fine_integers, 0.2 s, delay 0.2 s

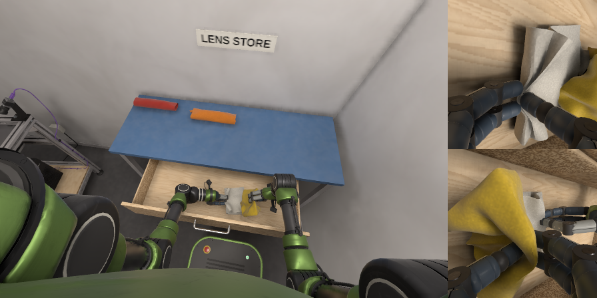R 379 -80 758, -14 65 -75, -16 73 67, 0, tips 0 -7 142, 12 9 145, -12 9 145. L 372 57 680, 13 -58 -80, 17 -78 60, 0, tips 0 6 141, 12 -8 145, -12 -8 145. Base. Camera 99 12 1670, 51 9 -86, 17 -99 0
37912,-8037,75770,3092,-28493,-10854,0,0,-677,14195,1152,867,14453,-1151,923,14492,37229,5724,67986,24883,2651,898,0,0,643,14145,1152,-796,14460,-1151,-788,14472,0,0,0

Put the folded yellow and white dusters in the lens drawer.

38303,-9949,74706,3086,-28509,-10824,0,0,358,13678,1151,-130,14027,-1152,-94,14050,37231,5730,67986,24882,2650,898,0,0,-347,13661,1151,143,14050,-1151,81,14050,-9,-24,-4
